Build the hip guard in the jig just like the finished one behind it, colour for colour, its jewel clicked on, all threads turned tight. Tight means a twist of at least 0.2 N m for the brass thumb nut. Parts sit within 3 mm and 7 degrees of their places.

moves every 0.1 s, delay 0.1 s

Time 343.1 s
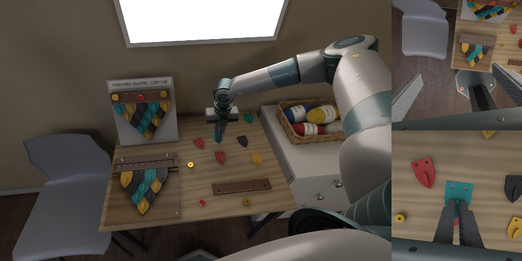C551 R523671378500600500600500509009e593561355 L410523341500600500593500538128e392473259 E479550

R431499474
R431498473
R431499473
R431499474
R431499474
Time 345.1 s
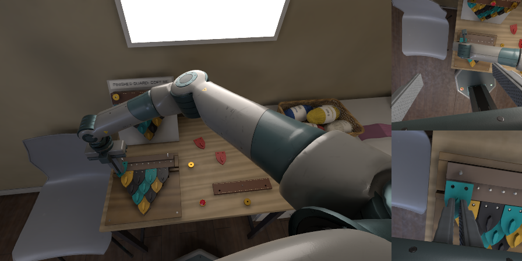C551 R421678340501600500599499512009e500578342 L410523341500600500593500538128e393473259 E479550

hold
hold
R501500499
R502501499
R502502499
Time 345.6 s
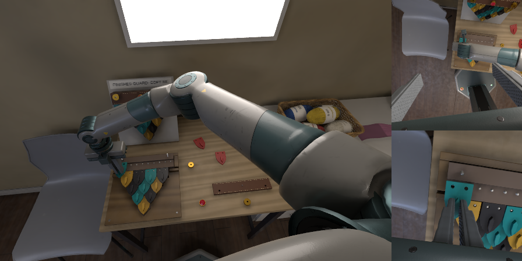C551 R421678340500600500599500512009e500579342 L410523341500600500593500538128e392473259 E479550

R502503499
R502505499
R501506499
R501505500
hold
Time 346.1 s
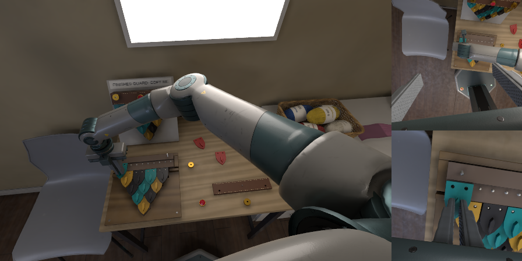C551 R421680340500600500599500512009e500580341 L410523341500600500593500538128e392473259 E479550

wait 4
R502499499
hold
hold
R502499499500500500519
hold
hold
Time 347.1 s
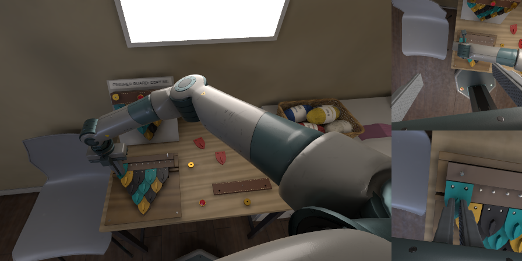C551 R421681340500600500599500512010e500580341 L410523341500600500593500538128e392473259 E479550

hold
R502497500
R504487500
R509477503
R524474512
R541477522
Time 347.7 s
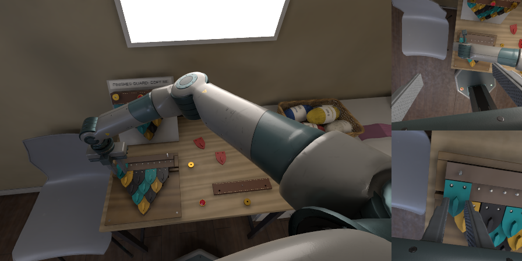C551 R422678340500600500599500512028e501578343 L410523341500600500593500538128e392473259 E479550

R554485530e548484528
R560491533e555485527
R563496534
R564498534
R563499534
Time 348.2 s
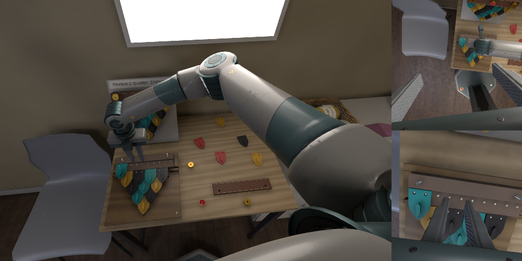C551 R442672351500600500599500512028e520571354 L410523341500600500593500538128e392473259 E479550

R563499534
R563499534
R563499534
R563499534
R563499534
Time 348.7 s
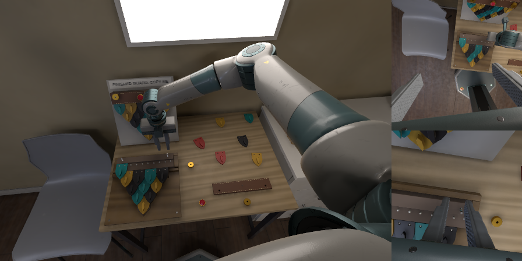C551 R467672366500600500599500512028e545568360 L410523341500600500593500538128e392473259 E479550

R562499535e549495500
R561499536e544494499
R560499538
R559500540
R557499542
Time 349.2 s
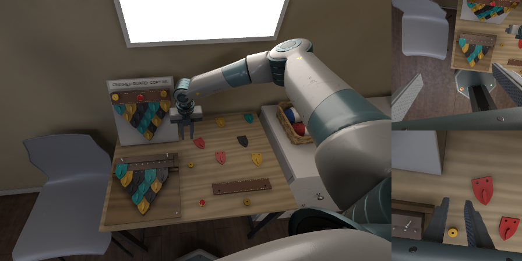C551 R493672382500600500599500512028e566566360 L410523341500600500593500538128e392473259 E479550

R556499543
R554500545
R553500547
R551502548
R549506547
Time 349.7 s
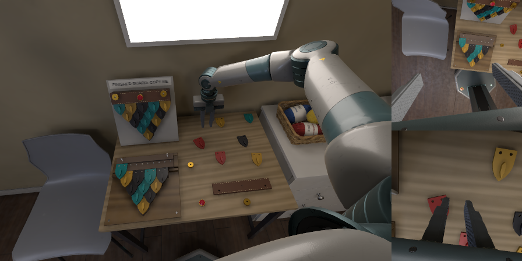C551 R515672401500600500599501512028e579566358 L410523341500600500593500538128e392473259 E479550

R545517544
R539529537
R527535525
R515534514
R506523505
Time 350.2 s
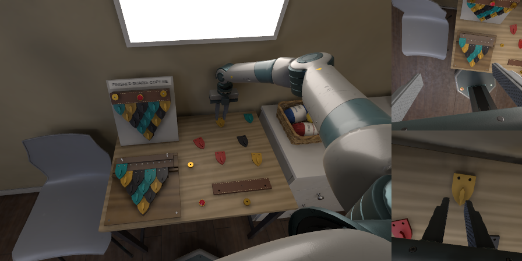C551 R533681418499600499599501512028e578574357 L410523341500600500593500538128e392473259 E479550

hold
hold
R499499498
hold
hold
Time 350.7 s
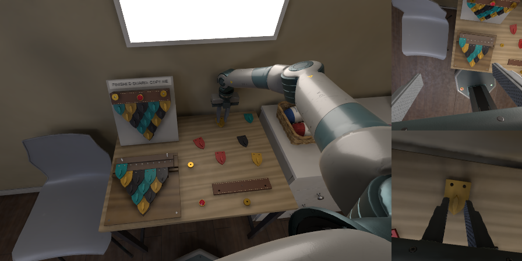C551 R535687420500600500599500512028e576578356 L410523341500600500593500538128e392473259 E479550

hold
hold
R498498498
R497498498
hold
hold
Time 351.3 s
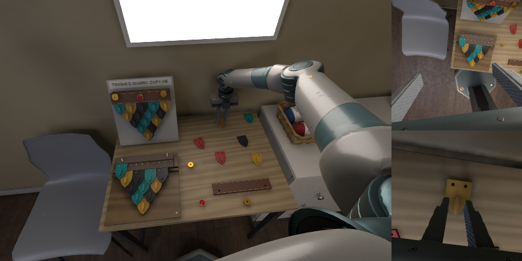C551 R534687420500600500599500512028e575578356 L410523341500600500593500538128e392473259 E479550

R500498499
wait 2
R500505499
R501510499
R501511498
R500507498
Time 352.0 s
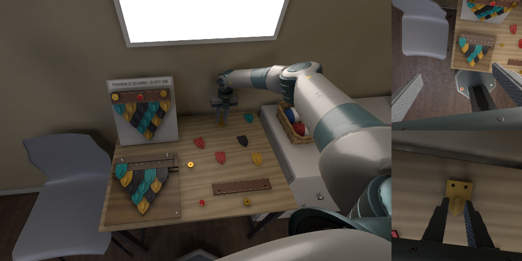C551 R534688420500600500599500512028e574580356 L410523341500600500593500538128e392473259 E479550

R500502499
hold
hold
R500499498500501500472
hold
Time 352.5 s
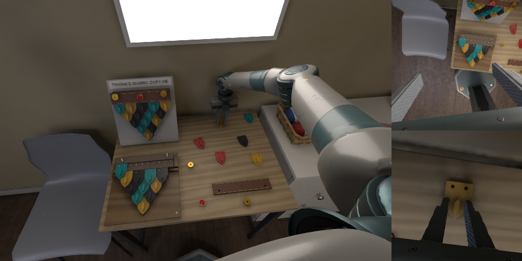C551 R534690420500600500599500512028e574581356 L410523341500600500593500538128e392473259 E479550

hold
hold
R500497498
R500486498e499491503
R498473497
R492456491
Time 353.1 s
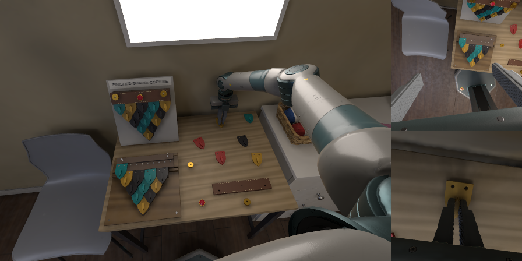C551 R534690420500600500599500511009e574580356 L410523341500600500593500538128e392473259 E479550

R483448481
R471453469
R460465458
R453481451
R449491449
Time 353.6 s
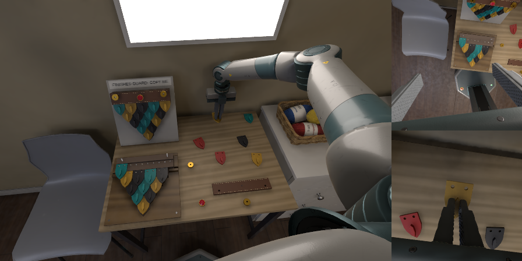C551 R526673412500600501599500511009e581567358 L410523341500600500593500538128e391473259 E479550

R447496449e478495506
R446498449
R445498450
R443498451
R442499453500499500500
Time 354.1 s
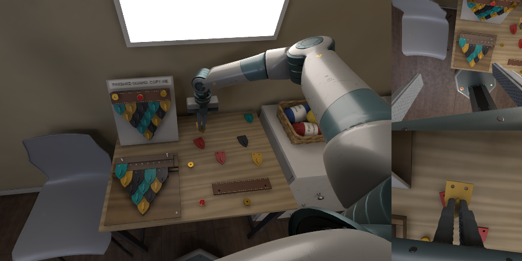C551 R505670391500600500599500511009e574564359 L410523341500600500593500538128e392473259 E479550

R442499454
R441499456
R440499457e446504501
R439499459
R438499459
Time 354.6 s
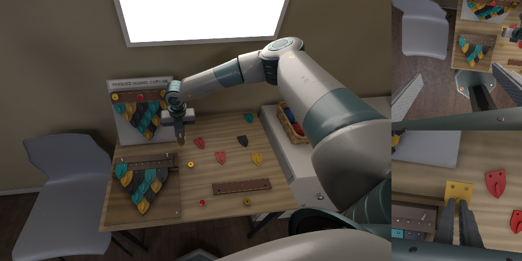C551 R481670373500600500599500512009e556565361 L410523341500600500593500538128e392473259 E479550

R439499459
R439499459
R439499459
R440500459
R440504459500500501500
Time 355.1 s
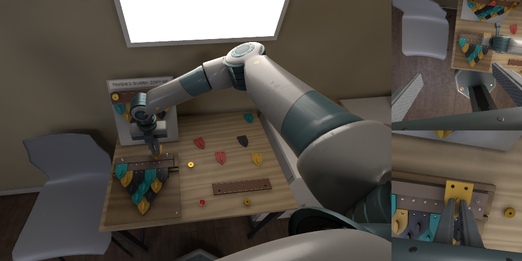C551 R455670356501600500599499512009e533568358 L410523341500600500593500538128e392473259 E479550

R443509462
R456516470
R472521480
R487517490
hold
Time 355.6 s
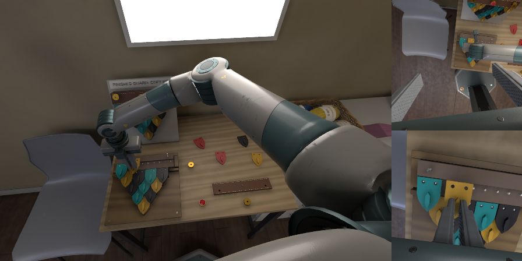C551 R435675342501600500599499512009e512574350 L410523341500600500593500538128e393473259 E479550

hold
hold
hold
hold
hold
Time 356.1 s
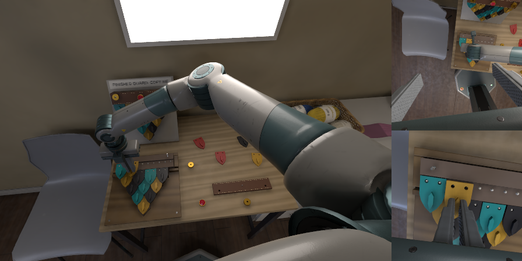C551 R433678341500600500599500512009e511576349 L410523341500600500593500538128e392473259 E479550

hold
R503500500
hold
hold
R502499500
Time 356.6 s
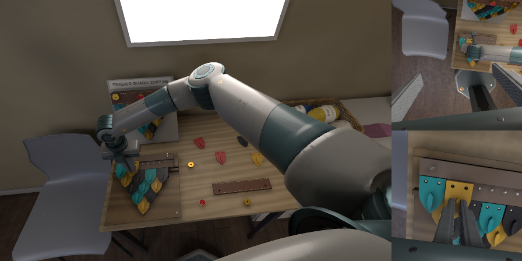C551 R433678341500600500599500512009e511576349 L410523341500600500593500538128e392473259 E479550

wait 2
R501500499
R501503499
R501506499
R501508499
hold
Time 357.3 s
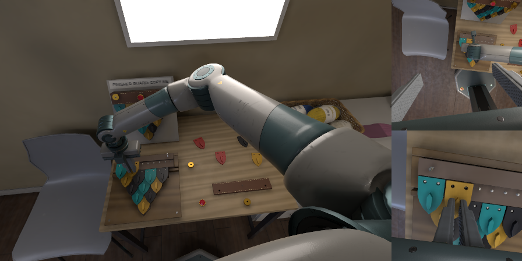C551 R433680341500600500599500512009e511577349 L410523341500600500593500538128e392473259 E479550

R501503499
hold
hold
R501500500500500500519
hold
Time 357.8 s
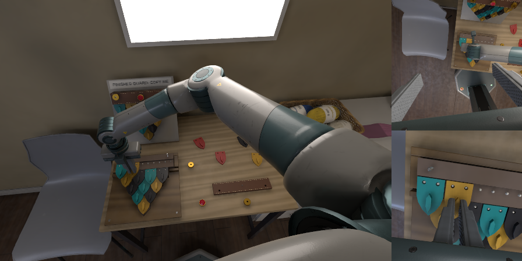C551 R433681341500600500599500512010e511578348 L410523341500600500593500538128e392473259 E479550

hold
hold
R502493499
R504482500
R516475505
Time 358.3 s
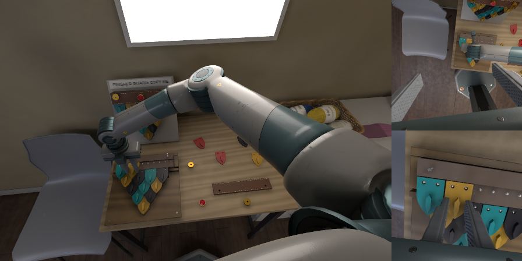C551 R434680341500600500599500512028e511578348 L410523341500600500593500538128e392473259 E479550

R534475511e531478518
R551481517500499500500
R562489521500498500500
R566495522
R568498522499498499500
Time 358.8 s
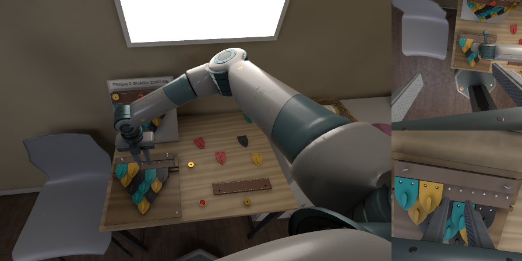C551 R450673347500600501599500513028e524570355 L410523341500600500593500538128e392473259 E479550

R567499522499498499500
R566499522
R566500522500498500500
R567500522e561492502
R567500522500498500500e558490500
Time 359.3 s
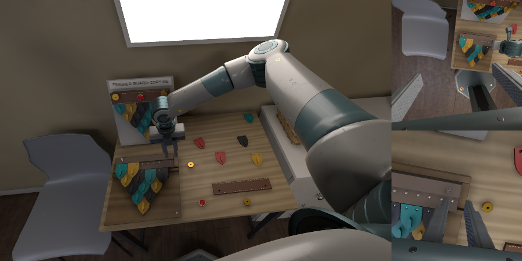C551 R477672357500600500599500516028e550567361 L410523341500600500593500538128e392473259 E479550

R567499522e556491497
R566499522500498499500
R566499522
R566500522500498499500
R566500521
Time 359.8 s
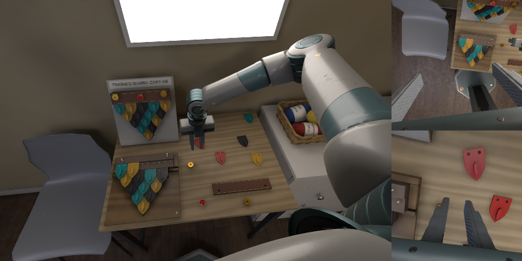C551 R507673368500600500598500518028e580562358 L410523341500600500593500538128e392473259 E479550

R566499521500498500500
R566499522500498500500e549492483
R566499522
R565499522500498499500
R566501521500498499500
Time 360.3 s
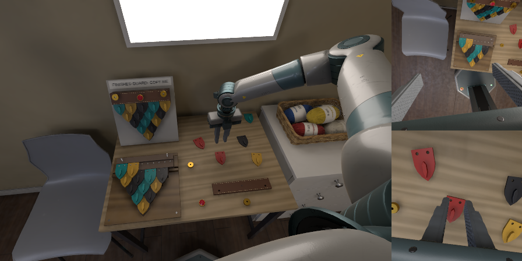C551 R531673377499600500598501521028e598560353 L410523341500600500593500538128e392473259 E479550

R565502522500498499500
R562511520500498500500
R555523518e518509488
R543533514
R526534509
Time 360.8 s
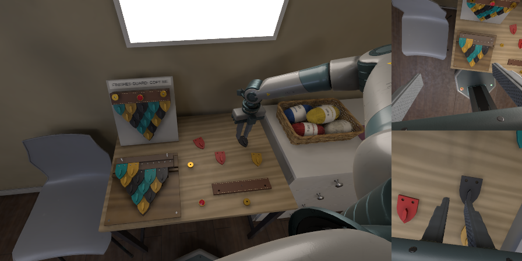C551 R557678386499600499597501524028e612561345 L410523341500600500593500538128e391473259 E479550

R513528503
hold
hold
R500500499
hold
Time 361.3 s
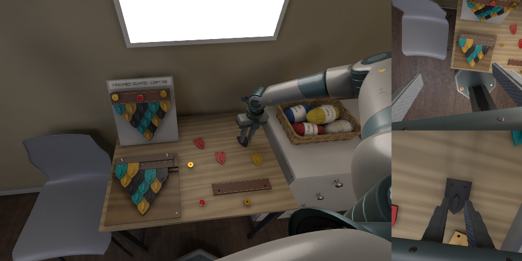C551 R562687388500600500597500524028e612566344 L410523341500600500593500538128e391473259 E479550

hold
R499499499
hold
R498499498
R497499498
hold
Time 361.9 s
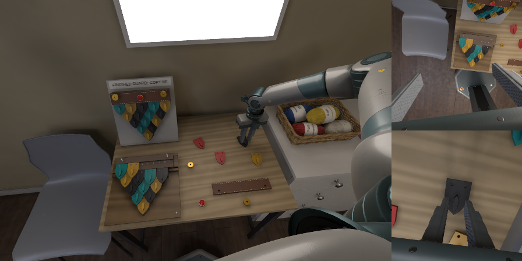C551 R562687388500600500597500524028e612566344 L410523341500600500593500538128e391473259 E479550

hold
hold
R500504499500501500500
R500510500
R500511500
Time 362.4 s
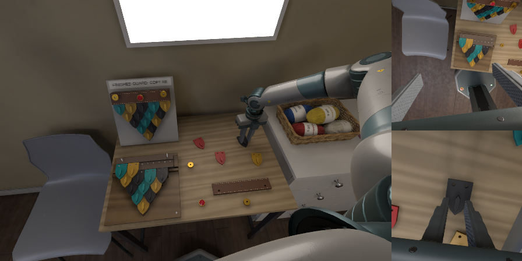C551 R561687388500600500597500523028e612566345 L410523341500600500593500538128e391473259 E479550

R500507500500501500500
R500502499
hold
hold
R500499498501500500472
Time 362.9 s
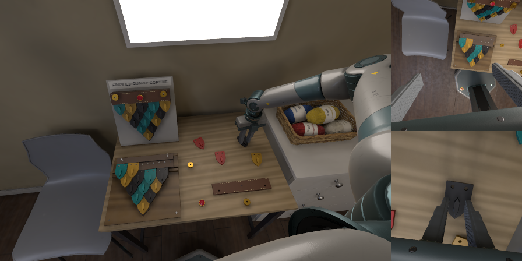C551 R561691388500600500598500522028e610568345 L410523341500600500593500538128e391473259 E479550

hold
hold
hold
R500497499
R499487499
R497474498
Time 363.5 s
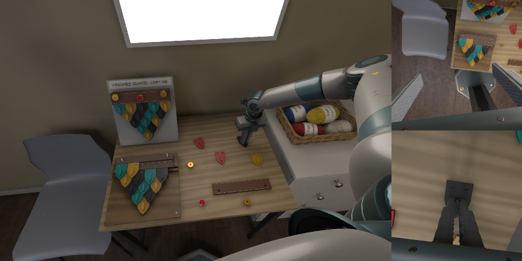C551 R561690388500600500598500522009e611568345 L410523341500600500593500538128e391473259 E479550

R489458495
R478449491e502475502
R463453485499501499500
R450464480
R440480476499502499500
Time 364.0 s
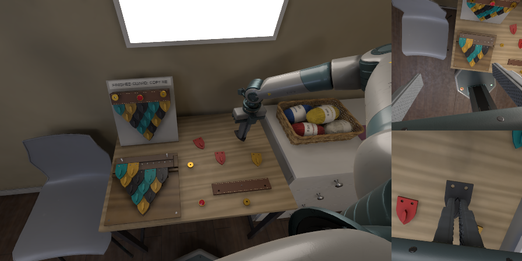C551 R553674385500600501598500522009e613560345 L410523341500600500593500538128e391473259 E479550

R435490474
R434496474500502500500e457503522
R433498473e453503522
R433499473500502501500e449506521
R433499473e448506519
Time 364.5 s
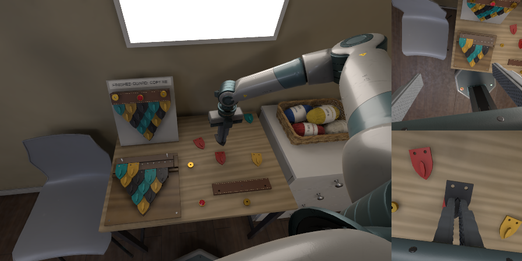C551 R527671375501600500598499519009e598559352 L410523341500600500593500538128e392473259 E479550

R433499473500502501500
R433499473
R433499473500502500500
R433498473
R434498474500502501500e438509507
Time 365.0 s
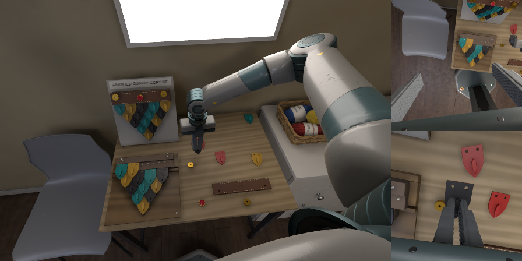C551 R499671364501600500599500517009e576562359 L410523341500600500593500538128e392473259 E479550

R433499474e436508504
R434499473500502501500
R434499473
R434499473501502501500
R434500474
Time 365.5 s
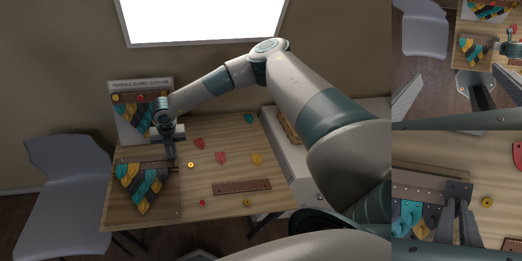C551 R472671353500600499599500514009e550566361 L410523341500600500593500538128e392473259 E479550

R435504474501502501500
R439509475
R453516481500501500500
R470521487
R486517494
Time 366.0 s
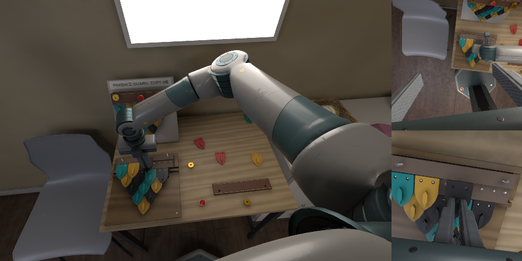C551 R447676343501600500599499512009e523573354 L410524341500600500593500538128e392473259 E479550

hold
R500503499
R501500499
hold
hold
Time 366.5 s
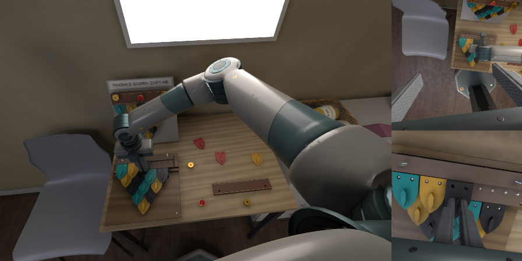C551 R445679342500600500599500512009e521575353 L410523341500600500593500538128e392473259 E479550

hold
hold
R503499500
hold
R503499500
hold
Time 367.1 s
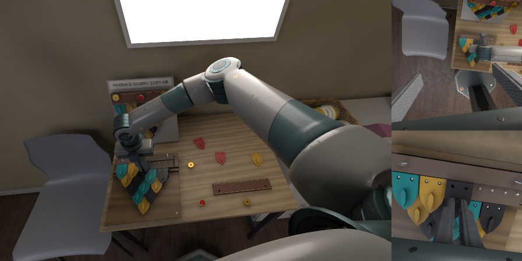C551 R446679343500600500599500512009e522575354 L410524341500600500593500538128e392473259 E479550

hold
hold
R501501499
R501503499
R501506498
R501508499
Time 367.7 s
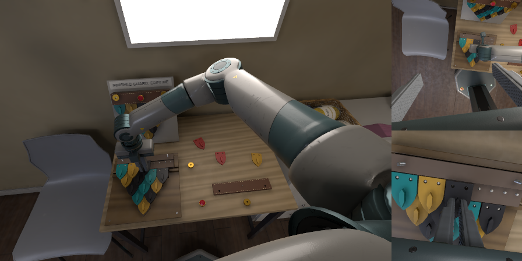C551 R446680343500600500599500512009e522576354 L410524341500600500593500538128e392473259 E479550

hold
hold
hold
hold
R501499499500500500519
hold
